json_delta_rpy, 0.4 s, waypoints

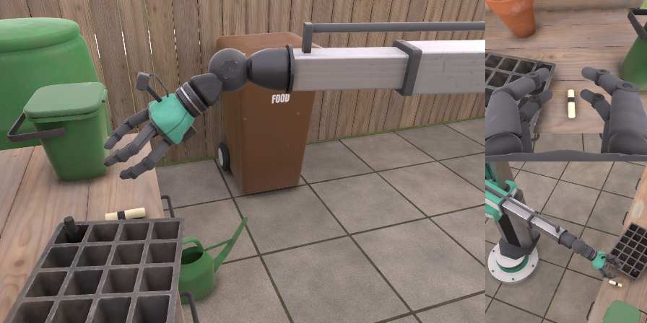R 248 1013 145, 0 83 -56, 100 0 0, 43, tips 18 -30 146, 18 29 147, -18 29 147, -18 -29 147. Camera -356 969 471, 82 -25 -51, -29 -96 0

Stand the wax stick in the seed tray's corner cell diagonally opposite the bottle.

{"arm": {"position": {"x": -0.1, "y": 0.1, "z": -88.2}, "rotation": {"roll": 1.1, "pitch": 0.1, "yaw": 0.0}, "thumb": {"thumb_x": 0.0, "thumb_y": -0.2, "thumb_z": 0.0}, "index": {"index_x": 0.0, "index_y": 0.4, "index_z": 0.1}, "middle": {"middle_x": 0.0, "middle_y": 0.4, "middle_z": 0.1}, "ring": {"ring_x": 0.0, "ring_y": -0.4, "ring_z": 0.1}}}
